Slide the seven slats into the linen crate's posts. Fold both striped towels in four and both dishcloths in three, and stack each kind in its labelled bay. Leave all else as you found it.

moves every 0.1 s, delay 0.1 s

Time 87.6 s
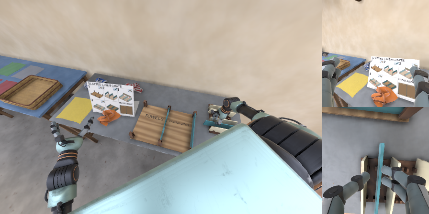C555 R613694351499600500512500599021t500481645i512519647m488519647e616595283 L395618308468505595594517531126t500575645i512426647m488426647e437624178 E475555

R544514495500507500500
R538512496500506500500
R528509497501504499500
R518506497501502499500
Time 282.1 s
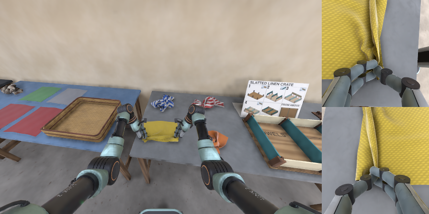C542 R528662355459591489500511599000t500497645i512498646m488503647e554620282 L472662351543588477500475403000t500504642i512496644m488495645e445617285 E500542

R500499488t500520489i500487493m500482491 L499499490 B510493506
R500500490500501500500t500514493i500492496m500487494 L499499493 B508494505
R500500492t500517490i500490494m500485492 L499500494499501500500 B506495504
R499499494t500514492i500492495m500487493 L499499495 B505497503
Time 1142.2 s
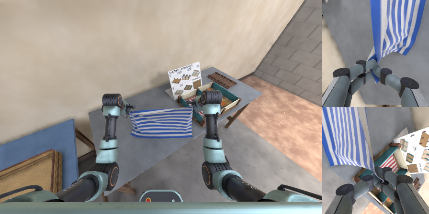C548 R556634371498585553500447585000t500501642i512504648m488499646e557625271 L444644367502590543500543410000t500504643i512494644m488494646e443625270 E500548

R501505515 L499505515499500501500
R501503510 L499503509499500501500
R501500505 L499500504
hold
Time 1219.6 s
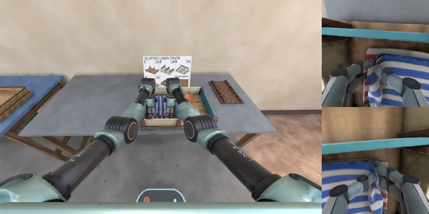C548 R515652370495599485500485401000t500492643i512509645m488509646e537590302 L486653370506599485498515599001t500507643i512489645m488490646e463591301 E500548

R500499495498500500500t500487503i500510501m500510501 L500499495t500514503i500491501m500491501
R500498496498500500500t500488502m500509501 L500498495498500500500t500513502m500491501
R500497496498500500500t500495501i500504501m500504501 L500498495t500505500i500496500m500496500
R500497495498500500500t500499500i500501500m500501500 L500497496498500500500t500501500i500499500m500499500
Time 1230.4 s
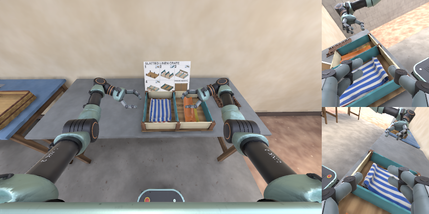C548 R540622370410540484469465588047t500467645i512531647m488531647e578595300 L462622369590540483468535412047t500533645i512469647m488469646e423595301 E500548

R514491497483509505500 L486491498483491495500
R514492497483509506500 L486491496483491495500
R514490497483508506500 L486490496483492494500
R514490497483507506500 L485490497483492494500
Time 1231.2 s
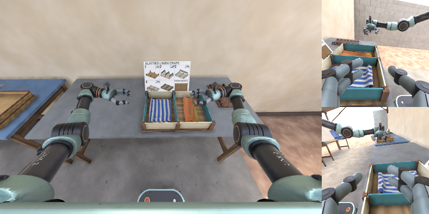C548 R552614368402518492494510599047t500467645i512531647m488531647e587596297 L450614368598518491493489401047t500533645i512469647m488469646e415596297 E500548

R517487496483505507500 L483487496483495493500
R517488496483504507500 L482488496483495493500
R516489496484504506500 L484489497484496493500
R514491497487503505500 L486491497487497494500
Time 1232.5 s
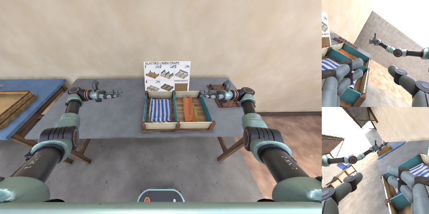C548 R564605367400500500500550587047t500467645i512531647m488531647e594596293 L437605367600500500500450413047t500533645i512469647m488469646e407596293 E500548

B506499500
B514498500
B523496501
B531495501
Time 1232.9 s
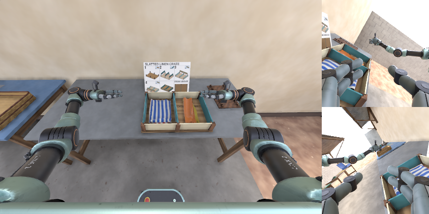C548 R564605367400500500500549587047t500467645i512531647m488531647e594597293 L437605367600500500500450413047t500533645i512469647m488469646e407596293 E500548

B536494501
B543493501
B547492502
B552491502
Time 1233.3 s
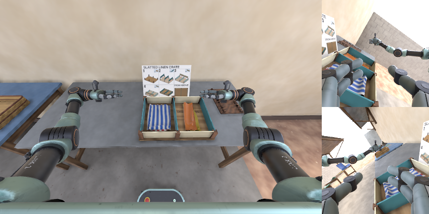C548 R564605367400500500500550587047t500467645i512531647m488531647e594596291 L437605367600500500500450413047t500533645i512469647m488469646e407596291 E500548

B557490502
B560490502
B563489503
B562489503
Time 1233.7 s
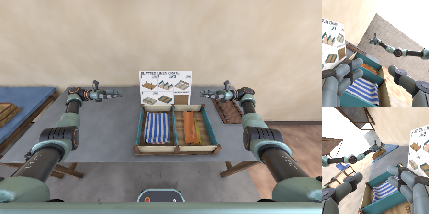C548 R564606367400500500500550587047t500467645i512531647m488531647e594596290 L437605367600500500500450413047t500533645i512469647m488469646e407596290 E500548

B563489502
B563490502
B562490502
B558490502
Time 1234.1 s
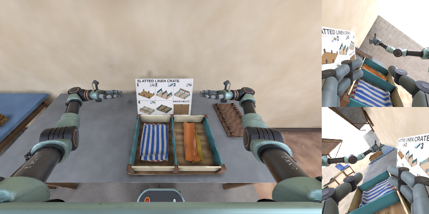C548 R564606367400500500500550587047t500467645i512531647m488531647e594596290 L437606367600500500500450413047t500533645i512469647m488469646e407596290 E500548

B556490502
B549492502
B544493502
B538493502
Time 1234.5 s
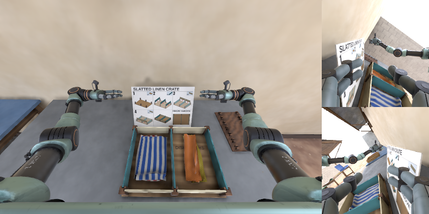C548 R564606367400500500500550587047t500467645i512531647m488531647e593596290 L437606367600500500500450413047t500533645i512469647m488469646e406596290 E500548

B533494502
B526496501
B518497500
B510498500
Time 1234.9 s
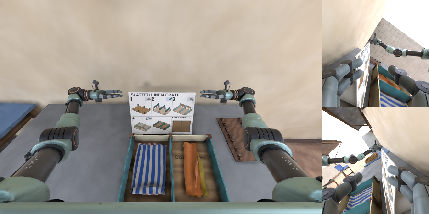C548 R564606366400500500500550587047t500467645i512531647m488531647e594597291 L437606367600500500500450413047t500533645i512469647m488469646e407596291 E500548

hold
hold
hold
hold
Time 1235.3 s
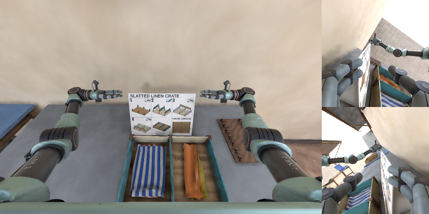C548 R564605367400500500500549587047t500467645i512531647m488531647e594597293 L437605367600500500500450413047t500533645i512469647m488469646e407596293 E500548

hold
R500501499 L500501499
R500505498e500506500 L500505498e500506500
R500513498e500514500 L500513498e500514500
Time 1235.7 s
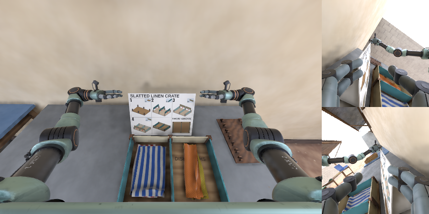C548 R564606367400500500500550587047t500467645i512531647m488531647e594596293 L437606367600500500500450413047t500533645i512469647m488469646e407596293 E500548

R500521499e500519501 L500521499e500519501
R500525500e499519502 L500526500e501519502
R500524499e499520502 L500524499e501520502
R500522499e499520501 L500521498e500520501
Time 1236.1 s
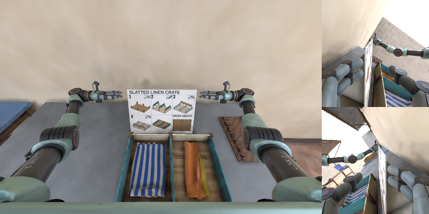C548 R564607367400500500500550587047t500467645i512531647m488531647e594595293 L437607367600500500500450413047t500533645i512469647m488469646e407595293 E500548

R500520498e500521500 L500520498e500521500
R500520499e500521501 L500521499e500521501
R500520499e500521501 L500520499e500521501
R500519499e500521500 L500519499e500521500
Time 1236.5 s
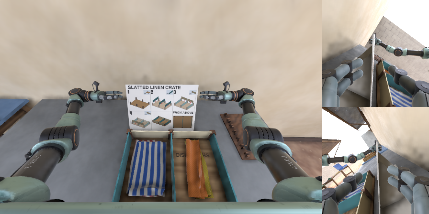C548 R564607367400500500500550587047t500467645i512531647m488531647e594595293 L437607367600500500500450413047t500533645i512469647m488469646e407595294 E500548

R500515499e501523499 L500514499e499522499
R500507499 L500506499
hold
R500498498
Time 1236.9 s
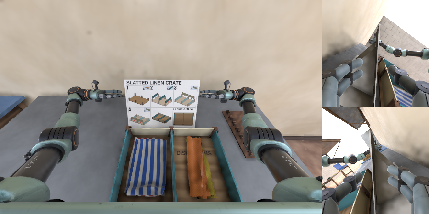C548 R564605367400500500500550587047t500467645i512531647m488531647e594596293 L437605367600500500500450413047t500533645i512469647m488469646e407596293 E500548

hold
hold
R497500498 L505500498
R493499497 L510500497
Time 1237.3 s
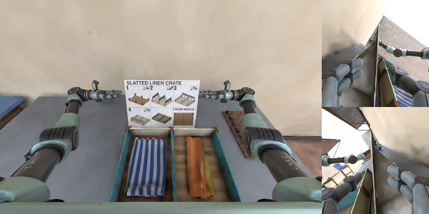C548 R564606367400500500500550587047t500467645i512531647m488531647e594596293 L437605367600500500500450413047t500533645i512469647m488469646e407596293 E500548

R487499495 L518499496
R482499495 L523499496
R478499497 L525499497
R477499498 L524499498
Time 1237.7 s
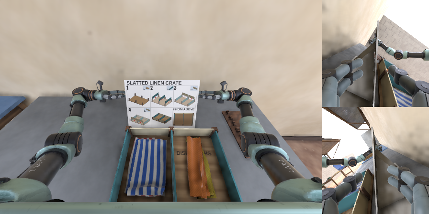C548 R559605366400500500500550587047t500467645i512531647m488531647e593601290 L444605366600500500500450413047t500533645i512469647m488469646e409602290 E500548

R480500499 L520500499
R486500499 L514500499
R493499499 L507499499
R497499499 L502499499
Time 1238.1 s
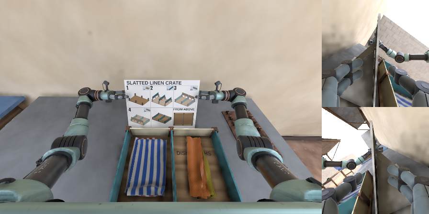C548 R551605365400500500500550587047t500467645i512531647m488531647e590605288 L453605366600500500500450413047t500533645i512469647m488469646e413605289 E500548

hold
hold
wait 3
R500500500
hold
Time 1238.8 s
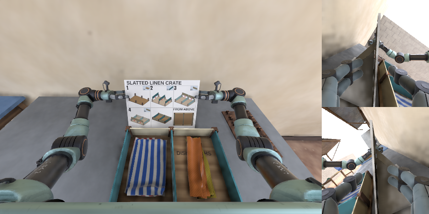C548 R550605365400500500500550587047t500467645i512531647m488531647e589605288 L453605366600500500500450413047t500533645i512469647m488469646e413606289 E500548

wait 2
Rt500504500i500495500m500495500 Lt500495500i500505500m500505500
hold
R500499499t500504500i500495500m500495500 Lt500495500i500505500m500505500
Rt500504500i500495500m500495500 Lt500495500i500505500m500505500
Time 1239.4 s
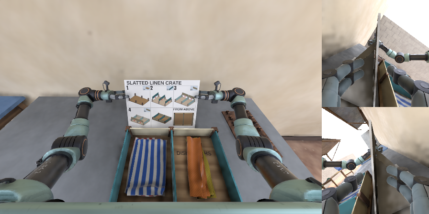C548 R550605366400500500500550587041t500470645i512528647m488528647e589605289 L453605366600500500500450413040t500529645i512472647m488472646e413606289 E500548

Rt500504500i500495500m500495500 Lt500495500i500505500m500505500
Rt500504500i500495500m500495500 Lt500495500i500505500m500505500
Rt500504500i500495500m500495500 Lt500495500i500505500m500505500
Rt500504500i500495500m500495500 Lt500495500i500505500m500505500
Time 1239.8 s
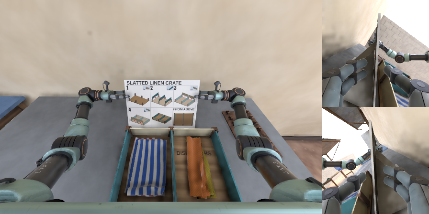C548 R550605366400500500500550587031t500475645i512522647m488523647e589605289 L453605366600500500500450413029t500524645i512477647m488478646e413606289 E500548

Rt500504500i500495500m500495500 Lt500495500i500505500m500505500
Rt500504500i500495500m500495500 Lt500495500i500505500m500505500
Rt500504500i500495500m500495500 Lt500495500i500505500m500505500
Rt500504500i500495500m500495500 Lt500496500i500505500m500505500
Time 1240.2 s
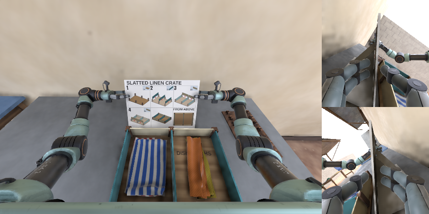C548 R550605366400500500500550587020t500479645i512516647m488517647e589605289 L453605366600500500500450413017t500517645i512483647m488483646e413606289 E500548

Rt500504500i500495500m500495500 Lt500496500i500505500m500505500
Rt500504500i500495500m500495500 Lt500496500i500505500m500505500
Rt500504500i500495500m500495500 Lt500496500i500505500m500505500
Rt500504500i500495500m500495500 Lt500496500i500505500m500505500
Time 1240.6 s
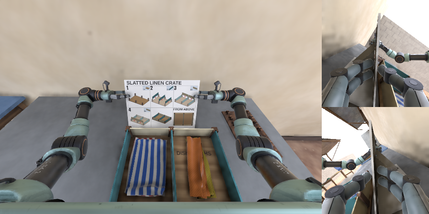C548 R550605366400500500500550587010t500484645i512511647m488511647e589605289 L453605366600500500500450413007t500512645i512489647m488489647e413606289 E500548

Rt500504500i500495500m500495500 Lt500495500i500505500m500505500
Rt500504500i500496500m500496500 Lt500495498i500504498m500503498
Rt500504501m500497500 Lt500485492i500512494m500511494
Rt500509496i500492496m500492496 Lt500475484i500519489m500519489
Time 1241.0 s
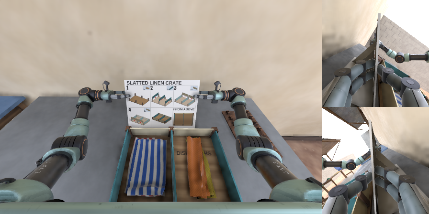C548 R550605366400500500500550587001t500488646i512506647m488506647e589605289 L453605366600500500500450413000t500509646i512493647m488493646e413606289 E500548

Rt500520489i500483491m500484491 Lt500473482i500521488m500521488
Rt500528481i500477486m500477486 Li500522488m500521489
Rt500526483m500479488 Lt500474484
Rt500527483i500477487m500478488
hold
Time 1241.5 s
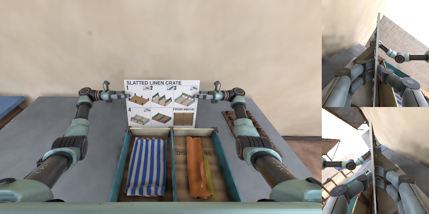C548 R550605366400500500500550587000t500491645i512504646m488504646e589605289 L453605366600500500500450413000t500507644i512494646m488494646e413606289 E500548

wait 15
R501494499 L499494499
R501488499 L500488499
R501484499500500500500 L500485499
R501484498 L499484498
R500485498 L499484498
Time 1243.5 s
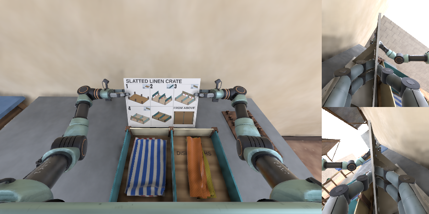C548 R550602366400500500500550587000t500491645i512504646m488505646e590605288 L453602366600500500500450413000t500507644i512494646m488493646e413606288 E500548

R500486499 L499486499
R501491499 L500491499
L500495499
hold
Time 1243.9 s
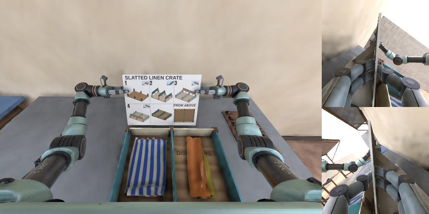C548 R550597366400500500500550587000t500491645i512504646m488505646e590604288 L453597366600500500500450413000t500507644i512494646m488493646e412605288 E500548

hold
hold
R500497499 L499497499
R500491499e500492500 L499492499e500491501
R501483498e500483500 L499484499e500482501
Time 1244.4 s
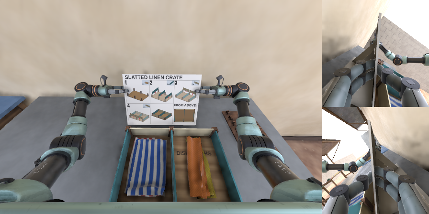C548 R550596366400500500500550587000t500491645i512504646m488505646e590605288 L453596366600500500500450413000t500507644i512494646m488493646e412605289 E500548

R501476498500500500500e501477500 L500476498e500477501
R501472498e501476501 L500471498e499476501
R501473499e501477501 L499473498e499477501
R500475499e500478501 L499476499e500477501
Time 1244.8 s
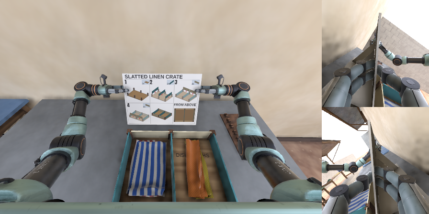C548 R550595366400500500500550587000t500491645i512504646m488505646e591606288 L453595366600500500500450413000t500507644i512494646m488494646e412606289 E500548

R500478499e500478501 L499479499e500478501
R501479499e500479501 L500479499e500478501
R501479498e500479501 L500479498e500479501
R501482498e500479500 L500482498e501479501
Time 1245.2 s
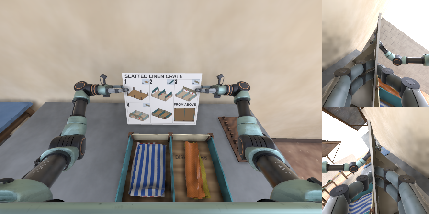C548 R550595366400500500500550587000t500491645i512504646m488505646e591605288 L453595366600500500500450413000t500507644i512494646m488494646e412606289 E500548

R500488498e499482500 L499488498e501482500
R500495499
hold
hold
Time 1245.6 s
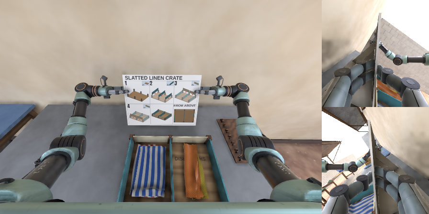C548 R550597366400500500500550587000t500491645i512504646m488505646e590605288 L453597366600500500500450413000t500507644i512494646m488493646e412605289 E500548

hold
R501498498
B499501500
B497506500
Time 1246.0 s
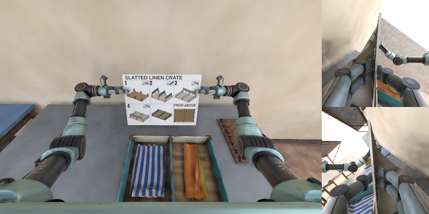C548 R550597366400500500500550587000t500491645i512504646m488505646e591605288 L453597366600500500500450413000t500507644i512494646m488493646e412605288 E500548

B493514500
B489522500
B484529500
L497498498500500500500 B481536500
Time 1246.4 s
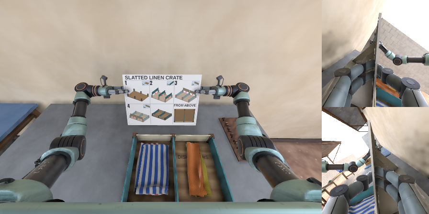C548 R550597365400500500500550587000t500491645i512504646m488505646e591605288 L453597365600500500500450413000t500507644i512494646m488493646e413605289 E500548

L498499498 B477542500
B475547500
B472552499
B470557499
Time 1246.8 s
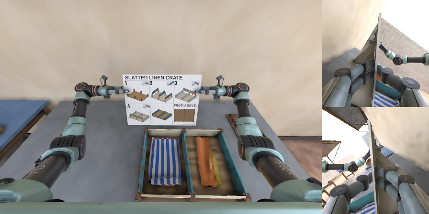C548 R550597365400500500500550587000t500491645i512504646m488505646e593605289 L453597366600500500500450413000t500507644i512494646m488493646e414605290 E500548

B469559500
B467562500
B466562500
B466564500
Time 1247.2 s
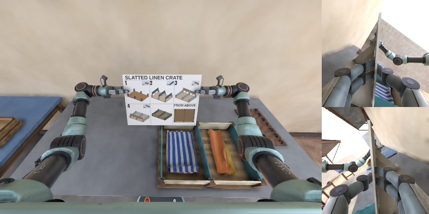C548 R550597366400500500500550587000t500491645i512504646m488505646e594605290 L453597366600500500500450413000t500507644i512494646m488493646e415605290 E500548

B466563500
B467563499
B468560500
L499498498 B470556500
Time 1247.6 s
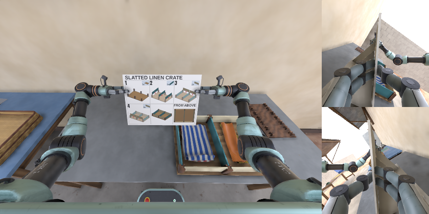C548 R550597366400500500500550587000t500491645i512504646m488505646e594605290 L453597366600500500500450413000t500507644i512494646m488493646e415605290 E500548

B472553500
B474548499
B477542500
B481536500
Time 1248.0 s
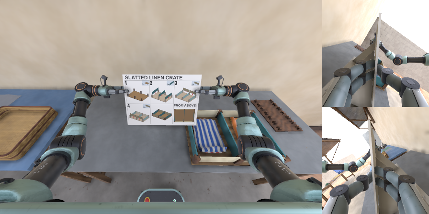C548 R550597366400500500500550587000t500491645i512504646m488505646e593605290 L453597366600500500500450413000t500507644i512494646m488493646e415605290 E500548

B485529500
B489521500
B493514500
Lt500475484m500522488 B496507500
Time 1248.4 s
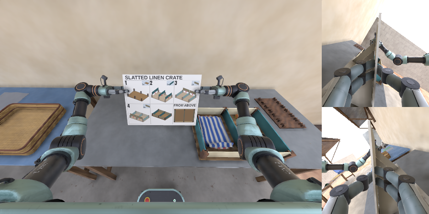C548 R550597366400500500500550587000t500491645i512504646m488505646e592605289 L453597366600500500500450413000t500507644i512494646m488493646e413605289 E500548

hold
hold
hold
hold
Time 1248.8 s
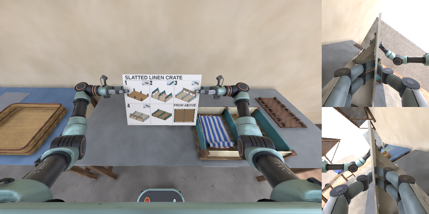C548 R550597366400500500500550587000t500491645i512504646m488505646e590605288 L453597366600500500500450413000t500507644i512494646m488494646e411605288 E500548

hold
R500500498 L500500498
R500506499e500506501 L500505499e500506501
R500513499e500514501 L500513499e500514501
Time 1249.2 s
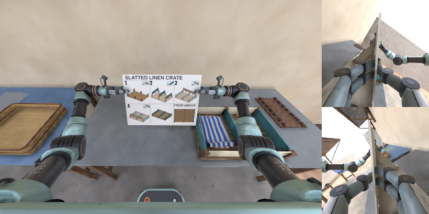C548 R550597366400500500500550587000t500491645i512504646m488505646e591605288 L453597366600500500500450413000t500507644i512494646m488494646e412605288 E500548

R500520499e500520501 L500521499e500520501
R500525499e499521500 L500525499e501521500
R500525499e499521500 L500525499e501521500
R500522498e499521501 L500522498e500521501
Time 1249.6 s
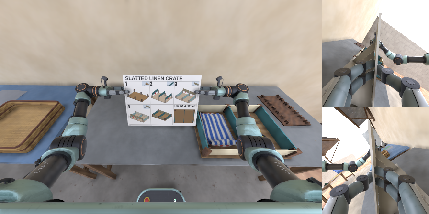C548 R550599366400500500500550587000t500491645i512504646m488505646e590604288 L453599366600500500500450413000t500507644i512494646m488494646e412604288 E500548

R500519498e500520501 L500519498e500521501
R500519499e500520501 L500519499e500520501
R500519499e500520501 L500519499e500520501
R500517499e500520501 L500517499e500520501
